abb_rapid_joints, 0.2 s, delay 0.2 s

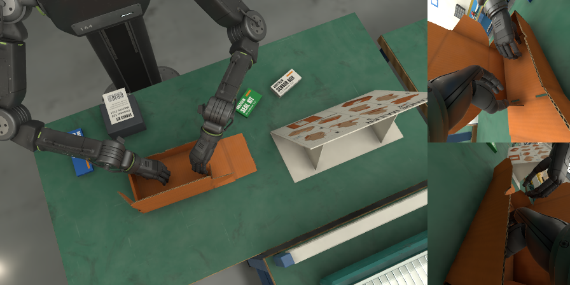R joints 46 33 -73 93 51 -42 -21, 510 -45 816, 26 -5 -96, 29 96 3, 41, tips 13 11 105, 18 64 105, 3 66 105, -10 66 102, -23 67 92. L joints 37 37 -49 99 53 -55 -29, 542 111 885, 29 8 -95, -39 92 -4, 22, tips 12 -20 104, 17 -55 105, 3 -55 105, -11 -57 102, -23 -58 91. Torso joints 762. Base. Camera 801 36 1927, -28 12 -95, 38 93 0
T_ROB_R: MoveAbsJ [45.7,33.5,-72.8,93.0,51.3,-41.8,-20.6], vmax, fine, tool0;
T_ROB_R: g_MoveTo 41.0;
T_ROB_R: Set_thumb [12.6,11.1,104.6];
T_ROB_R: Set_index [17.8,63.8,105.3];
T_ROB_R: Set_middle [3.3,65.6,105.3];
T_ROB_R: Set_ring [-10.5,66.4,102.0];
T_ROB_R: Set_little [-23.1,67.4,91.6];
T_ROB_L: MoveAbsJ [37.3,36.9,-48.7,99.0,53.3,-55.5,-28.9], vmax, fine, tool0;
T_ROB_L: g_MoveTo 22.4;
T_ROB_L: Set_thumb [12.5,-19.8,104.1];
T_ROB_L: Set_index [17.5,-54.6,105.3];
T_ROB_L: Set_middle [3.4,-55.1,104.9];
T_ROB_L: Set_ring [-10.6,-56.6,102.2];
T_ROB_L: Set_little [-22.5,-58.3,91.5];
Set_torso [762.5];
Set_base [0.0,0.0,0.0];

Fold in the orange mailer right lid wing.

T_ROB_R: MoveAbsJ [45.1,32.4,-73.6,90.0,51.9,-40.2,-22.2], vmax, fine, tool0;
T_ROB_R: g_MoveTo 25.8;
T_ROB_R: Set_thumb [16.6,21.5,103.7];
T_ROB_R: Set_index [20.8,74.8,106.3];
T_ROB_R: Set_middle [3.2,66.2,105.3];
T_ROB_R: Set_ring [-10.5,66.2,102.0];
T_ROB_R: Set_little [-23.0,67.2,91.6];
T_ROB_L: MoveAbsJ [34.9,38.2,-43.1,104.4,51.2,-62.4,-7.6], vmax, fine, tool0;
T_ROB_L: g_MoveTo 34.1;
T_ROB_L: Set_thumb [12.5,-14.3,104.6];
T_ROB_L: Set_index [17.5,-64.3,105.6];
T_ROB_L: Set_middle [3.4,-63.4,105.4];
T_ROB_L: Set_ring [-10.5,-64.3,102.2];
T_ROB_L: Set_little [-23.1,-65.8,91.7];
Set_torso [761.0];
